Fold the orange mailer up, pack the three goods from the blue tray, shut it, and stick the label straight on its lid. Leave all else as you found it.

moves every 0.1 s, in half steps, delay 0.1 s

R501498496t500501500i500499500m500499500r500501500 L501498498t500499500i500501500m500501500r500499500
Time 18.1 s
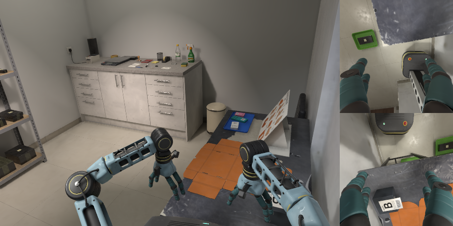C524 R559663410500600500420500560112t519434631i519566631m481566631r481434631e573624336 L486665441500600500580500440112t519566631i519434631m481434631r481566631e421634410

R501494496t500512500i500488500m500488500r500512500 L501494498t500488500i500512500m500512500r500488500
R501486496 L501486496
R499484497t500511500i500489500m500489500r500511500 L501484496t500489500i500511500m500511500r500489500
Rt500510499i500490499m500490499r500510499 Lt500489500i500511500m500511500r500489500
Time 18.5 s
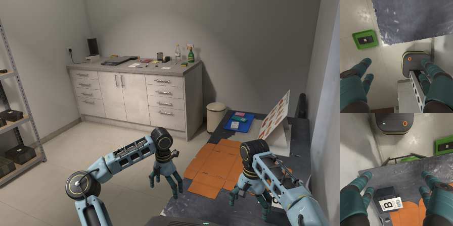C524 R559662410500600500420500560092t519446631i519555632m481555632r481445632e573624336 L487664441500600500580500440093t519554631i519445631m481445631r481555631e421633410

Rt500511500i500490500m500490500r500510500 Lt500489500i500511500m500511500r500489500
Rt500511500i500489500m500489500r500511500 Lt500489500i500511500m500511500r500489500
R501500496t500512500i500489500m500489500r500511500 Lt500489500i500511500m500511500r500489500
Rt500512500i500489500m500489500r500511500 Lt500489500i500511500m500511500r500489500
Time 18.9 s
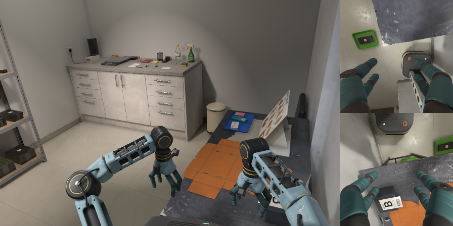C524 R559661410500600500420500560068t519459631i519543631m481543631r481457631e573624337 L487663441500600499580500440068t519541631i519457631m481457631r481543631e422633410

Rt500512500i500489500m500489500r500511500 Lt500489500i500511500m500511500r500489500
Rt500512500i500489500m500489500r500511500 Lt500488500i500511500m500511500r500489500
Rt500512500i500488500m500488500r500512500 L499498497t500488500i500512500m500512500r500488500
R501498496t500512500i500488500m500488500r500512500 L499496496t500487500i500512500m500512500r500488500
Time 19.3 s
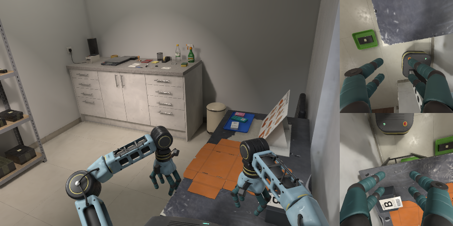C524 R559661410500600500420500560036t519476631i519529632m481529632r481471632e573623337 L486663441500600499580500440037t519525632i519471632m481471632r481529632e421633410

Rt500513500i500487500m500487500r500513500 Lt500487499i500513499m500513499r500487499
Rt500511500i500487500m500487500r500513500 Lt500488499i500513499m500513499r500487499
Rt500506500i500488500m500488500r500512500 Lt500494500i500512500m500512500r500488500
R499498496t500504499i500494499m500494499r500506499 Lt500496500i500505500m500505500r500495500
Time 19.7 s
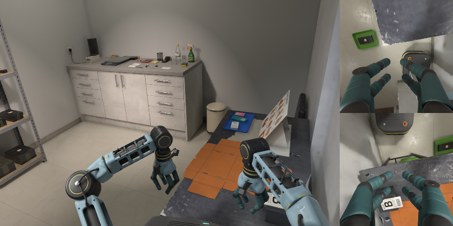C524 R559661410500600500420500560012t519488631i519516632m481516632r481484632e573623336 L486663441500600499580500440012t519513631i519484631m481484631r481516631e421633410

Li500505500m500505500r500495500
Rt500506498i500492497m500492497r500508497 Lt500496499i500505498m500505498r500495498
Rt500501499i500498499m500498499r500502499 Lt500499499i500502499m500502499r500498499
R501494496t500505498i500491497m500491497r500509497 L501494496t500494498i500509497m500509497r500491497
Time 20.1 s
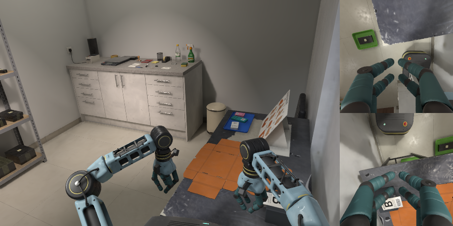C524 R559661410500600500420500560002t519492630i519510630m481510630r481490630e573623336 L486663441500600499580500440004t519510630i519489630m481489630r481511630e421633410

R501486496t500509496i500485493m500485493r500515493e499488502 L501486496t500501501i500500501m500500501r500500501e501492504
R501474496t500510495i500484492m500484492r500516492e499474502 L501474496t500502501e501480504
R501464496t500495502i500505502m500505502r500495502e499462502 L499462497e501466504
R501454498m500505503r500495503e499456502 L499452497e501456503
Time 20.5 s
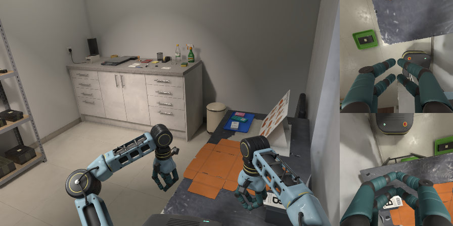C524 R559657410500600500420500560000t519494629i519506628m481506629r481494629e573620336 L487660441500600500580500440004t519510631i519490631m481490631r481510631e421630410

R501442498m500505503r500495503e497450503 L499442497e504448501
R501432498e494446505 L501432496e506440502
R499432496i500501501e494444505 L501432496e504438499
R499438496e497446503 L501436496e504440501
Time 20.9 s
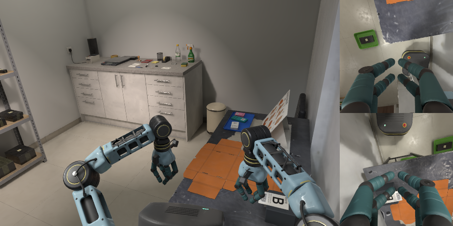C524 R559647410500600500420500560006t519489631i519511631m481511631r481489631e572611336 L486650441500600499580500440005t519511631i519490631m481490631r481510631e422621410

R499444496e499446502 L501442498e502444501
R501446498e499446502 L501444498e502446501
R501444498e499446502 L501444498e502444501
R501442496e499446502 L501442496e502444501
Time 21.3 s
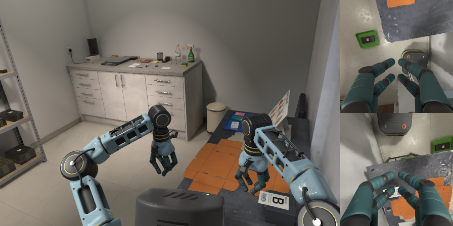C524 R559638410500600500420500560006t519489631i519511631m481511631r481489631e572602336 L486640441500600499580500440005t519511631i519490631m481490631r481510631e422612410

R501444496e499446502 L501444496e502444501
R501444496e499446502 L499442496e502444501
R501446496e499446502 L499444496e500444500
R499442497e499448504 L499442497e502444501
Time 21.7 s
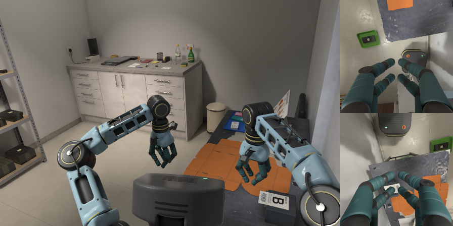C524 R559629410500600500420500560006t519489631i519511631m481511631r481489631e572593336 L486631441500600499580500440005t519511631i519490631m481490631r481510631e422603410

R499444496e499448502 L501446498e502446501
R499442496e499448504 L501444498e504446501
R501446496e499448502 L501446496e502446501
R501446496e499448504 L501444496e502446501
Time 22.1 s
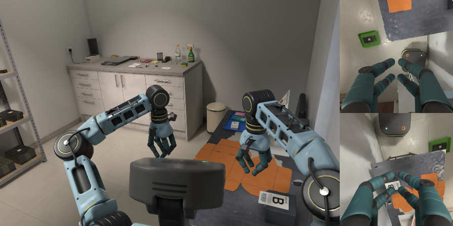C524 R559620410500600500420500560006t519489631i519511631m481511631r481489631e572584336 L486622441500600499580500440005t519511631i519490631m481490631r481510631e422594410

R501448498e499448502 L501446496e502446501
R501444496e499448504 L501444496e502444501
R501444496e499448504 L501444496e502444501
R501446496e499448502 L499444496e502446501
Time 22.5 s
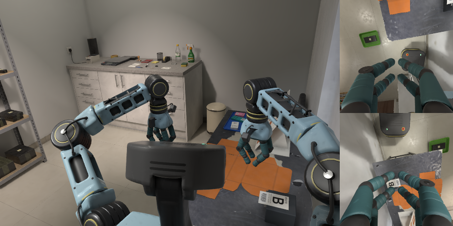C524 R559610410500600500420500560006t519489631i519511631m481511631r481489631e572575336 L487612441500600499580500440005t519511631i519490631m481490631r481510631e422585410

R499446496e499448502 L499446496e501446503
R499446496e499446502 L499444497e501446503
R499444496e499446502 L501444498e502444501
R501444496e499446504 L501442498e502444501
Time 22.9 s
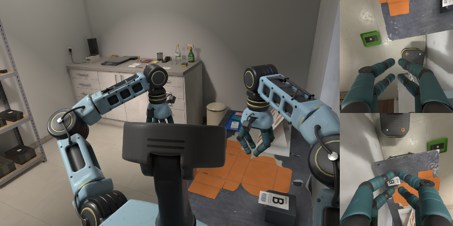C524 R559602410500600500420500560006t519489631i519511631m481511631r481489631e572566336 L486604441500600499580500440005t519511631i519490631m481490631r481510631e422576410

R501448496e499448502 L501448496e502446501
R501456496e502450501 L501454496e499450502
R501466496e504458501 L501466496e497460501
R499478496e504474501 L499478496
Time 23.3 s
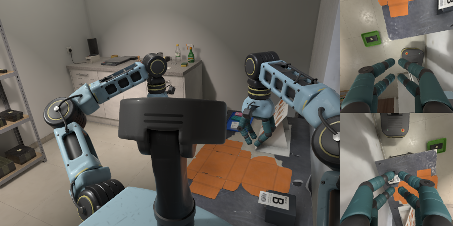C524 R559594410500600500420500560006t519489631i519511631m481511631r481489631e573557336 L487596441500600500580500440005t519511631i519490631m481490631r481510631e422568410

Re501488503
hold
hold
hold
R501498496 L501496496 B500501500
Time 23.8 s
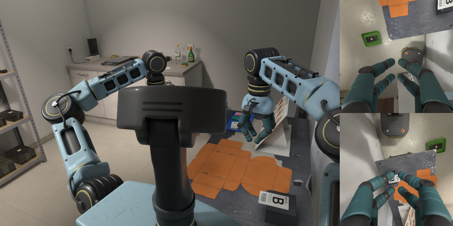C524 R559593410500600500420500560006t519489631i519511631m481511631r481489631e573555336 L486596441500600499580500440005t519511631i519490631m481490631r481510631e421566410

B499505499
B498511499
B496518498
B495524498
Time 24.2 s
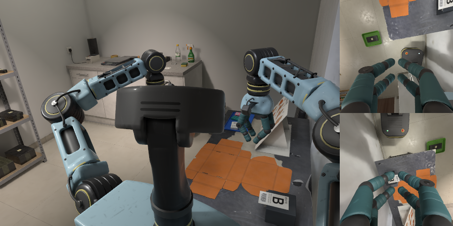C524 R556593411500600500420500560006t519489631i519511631m481511631r481489631e569555338 L484595442500600500580500440005t519511631i519490631m481490631r481510631e418566412

B494530496
B493535496
B492540495
B491545495
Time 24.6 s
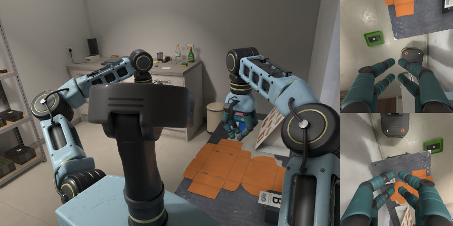C524 R542593417500600500421500561006t519489631i519511631m481511631r481489631e557555343 L470595449500600500579500439005t519511631i519490631m481490631r481510631e406566419

B490550494
B489555494
B488558494
B488561493
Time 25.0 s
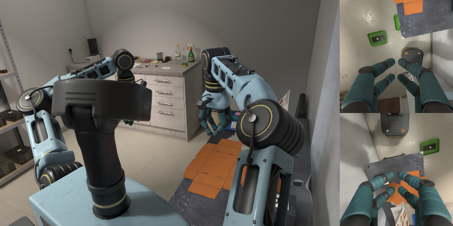C524 R526593425500600500422500562006t519489631i519511631m481511631r481489631e537555351 L454595458500600500578500438005t519511631i519490631m481490631r481510631e388566430

B487563493
B487565492
B487566492
B487566492
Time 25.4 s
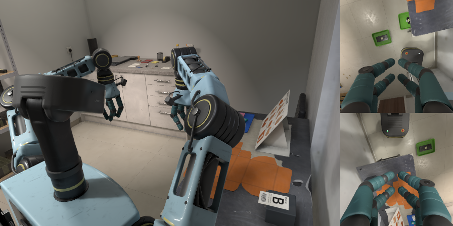C524 R504593436500600500423500564006t519489631i519511631m481511631r481489631e514556362 L433595471500600499577500436005t519511631i519490631m481490631r481510631e367566444

B487566493
B487565493
B487564493
B487562493
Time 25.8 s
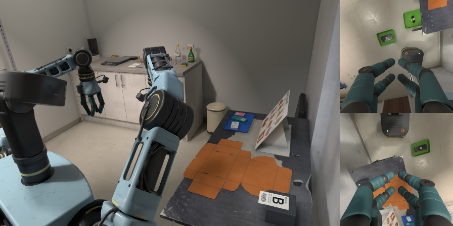C524 R482593448500600500425500566006t519489631i519511631m481511631r481489631e491555373 L412596484500600499575500434005t519511631i519490631m481490631r481510631e345566458

B488560493
B489557493
B489553494
B490548495
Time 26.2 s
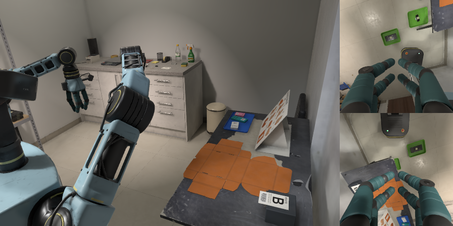C524 R463593458500600500426500567006t519489631i519511631m481511631r481489631e470555384 L393596496500600499574500433005t519511631i519490631m481490631r481510631e326566471

B491544495
B492539495
B493533496
B495527497
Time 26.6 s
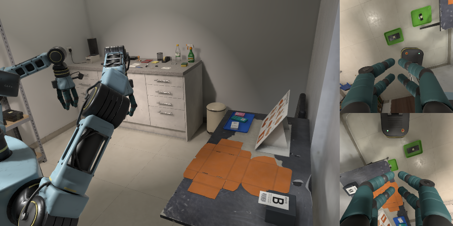C524 R449593466500600500427500568006t519489631i519511631m481511631r481489631e456555391 L381596504500600499573500432005t519511631i519490631m481490631r481510631e313566481

B496522498
B497516498
B498509499
B499504499
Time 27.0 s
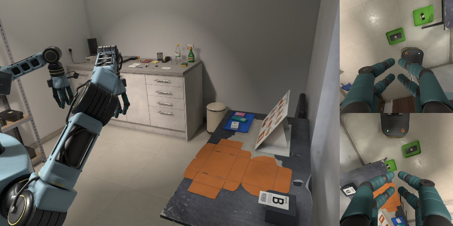C524 R444593469500600500427500568006t519489631i519511631m481511631r481489631e450555394 L375596508500600499573500432005t519511631i519490631m481490631r481510631e308566485

B498505498
B496510495
B493517492
B490524489
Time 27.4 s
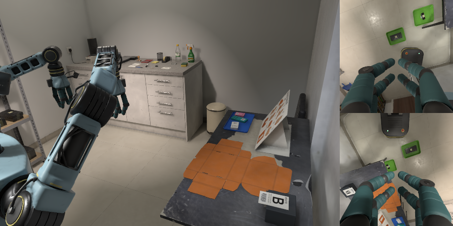C524 R443593469500600500428500569006t519489631i519511631m481511631r481489631e446555395 L375595509500600500572500431005t519511631i519490631m481490631r481510631e305566487

B487531486
B484537483
B482542480
B481547478
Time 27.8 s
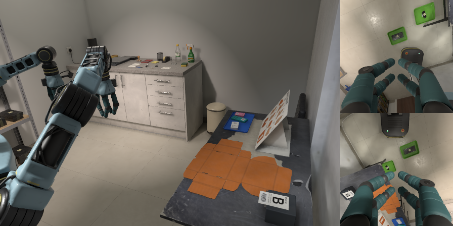C524 R431593471500600500431500573006t519489631i519511631m481511631r481489631e432555397 L365595514500600500569500427005t519511631i519490631m481490631r481510631e295566495

B479552476
B478556474
B476559473
B475562472
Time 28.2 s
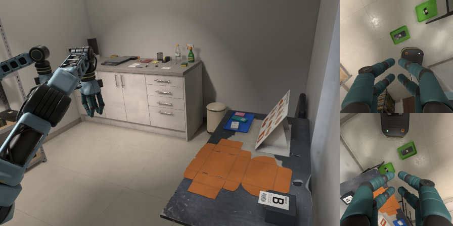C524 R413593476500600500437500578006t519489631i519511631m481511631r481489631e411555401 L351595524500600500563500422005t519511631i519490631m481490631r481510631e282566509

B474564471
B474566469
B474566469
B474566469
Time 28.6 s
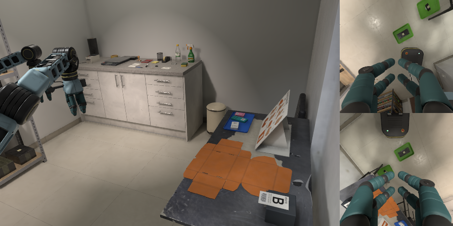C524 R396593482500600500444500583006t519489631i519511631m481511631r481489631e386556408 L338595535500600500557500417005t519511631i519490631m481490631r481510631e267566527

B474566470
B474565470
B475562471
B476559472
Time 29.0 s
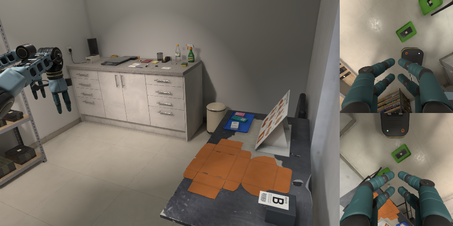C524 R379593490500600500451500587006t519489631i519511631m481511631r481489631e362556417 L325596548500600499549500413005t519511631i519490631m481490631r481510631e253566546

B477556474
B479553476
B481548478
B483543480
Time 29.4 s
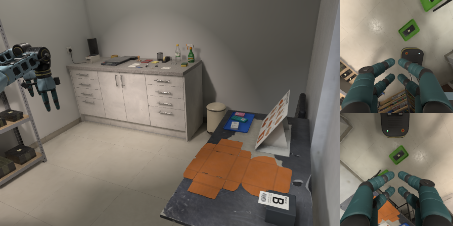C524 R365593498500600500457500590006t519489631i519511631m481511631r481489631e343556426 L315595559500600500543500410005t519511631i519490631m481490631r481510631e243566562

B484537483
B487531486
B489525488
B492519491
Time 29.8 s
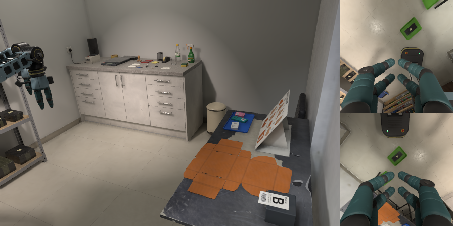C524 R356593503500600500461500592006t519489631i519511631m481511631r481489631e332555432 L309595566500600500539500408005t519511631i519490631m481490631r481510631e238566572

B495512494
B498506498
B500504498
B502509496
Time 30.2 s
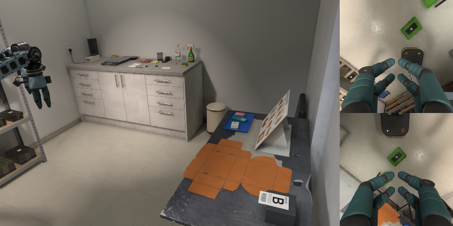C524 R354593504500600500462500593006t519489631i519511631m481511631r481489631e329556434 L308595568500600500538500408005t519511631i519490631m481490631r481510631e237566575

B503518492
B504527488
B505534485
B507540482
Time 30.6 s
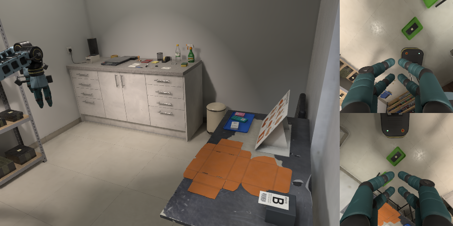C524 R354593510500600500465500594006t519489631i519511631m481511631r481489631e326556441 L309595575500600500535500406005t519511631i519490631m481490631r481510631e238566585

B508547480
B509552477
B510556475
B511559474
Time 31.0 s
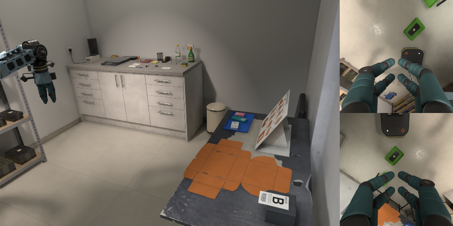C524 R353593524500600500471500596006t519489631i519511631m481511631r481489631e320556457 L313595592500600500529500404005t519511631i519490631m481490631r481510631e242566606

B512562473
B512564472
B512564471
B511563472
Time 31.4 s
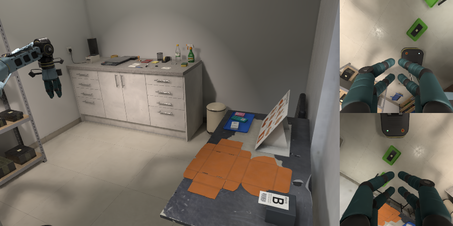C524 R353593541500600500479500598006t519489631i519511631m481511631r481489631e315556476 L318596612500600500522500402005t519511631i519490631m481490631r481510631e249566632

B511561473
B510558474
B510554476
B509550478
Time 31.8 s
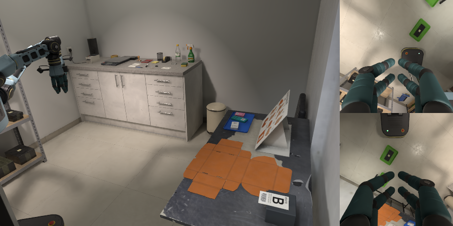C524 R354593557500600500486500599006t519489631i519511631m481511631r481489631e312555495 L325596630500600500514500401005t519511631i519490631m481490631r481510631e257566655

B508545481
B506538483
B505531486
B504523489
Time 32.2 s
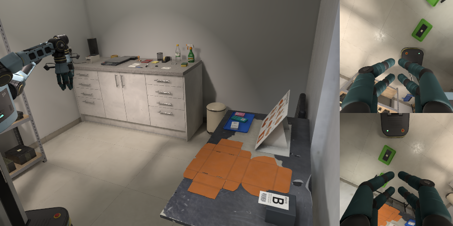C524 R356593568500600500491500600006t519489631i519511631m481511631r481489631e310555507 L330596643500600499509499400005t519511631i519490631m481490631r481510631e264566670

B503515493
B501507497
B502505498
B505509496
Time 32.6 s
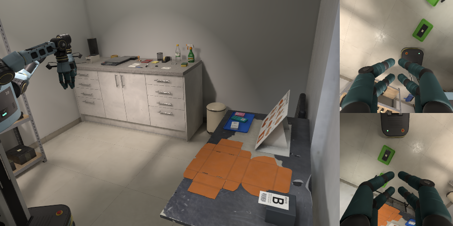C524 R356593570500600500492500600006t519489631i519511631m481511631r481489631e310555511 L332595645500600500508500400005t519511631i519490631m481490631r481510631e266566674

B511517491
B516526487
B521534483
B525541479
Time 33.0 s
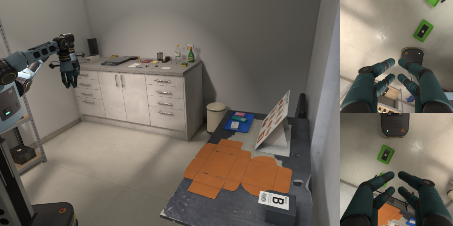C524 R363593577500600500496500600006t519489631i519511631m481511631r481489631e314556519 L342595653500600500504500400005t519511631i519490631m481490631r481510631e275566683

B529547476
L496498499 B532552473
B535556471
B537559470
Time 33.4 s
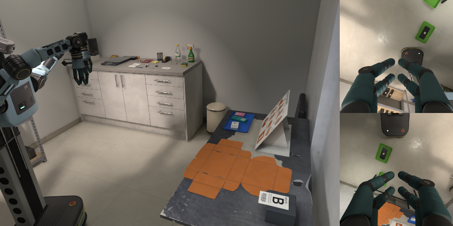C524 R374593588500600500503500600006t519489631i519511631m481511631r481489631e322556535 L358595665500600500497500400005t519511631i519490631m481490631r481510631e296566701

B539561469
B539562468
B539562467
B539561468
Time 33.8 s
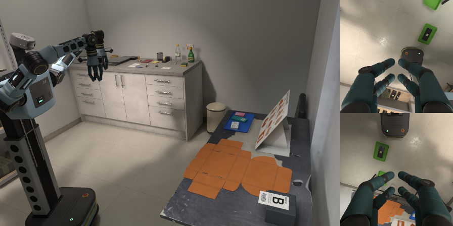C524 R391593603500600500512500599006t519489631i519511631m481511631r481489631e334556554 L382596681499600500488500401005t519511631i519490631m481490631r481510631e323566722

B538559470
B535556472
B532552473
B529547476
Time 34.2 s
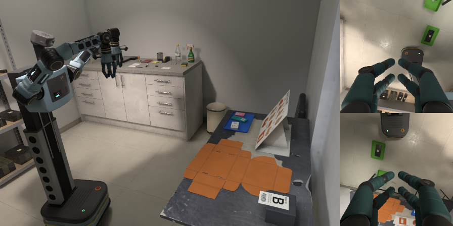C524 R410593615500600500521500598006t519489631i519511631m481511631r481489631e347555569 L408596694499600500479500402005t519511631i519490631m481490631r481510631e349566738

B525541479
B520533483
B516526486
B511518491
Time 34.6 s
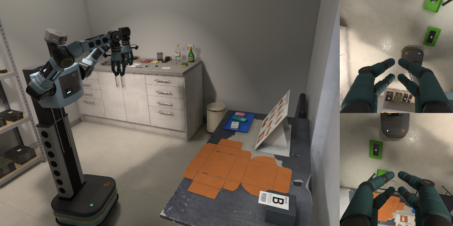C524 R418593620500600500525500597006t519489631i519511631m481511631r481489631e355555578 L420596699499600500475500403005t519511631i519490631m481490631r481510631e367566747

B506510495
B504504498
B508504497
B516508494
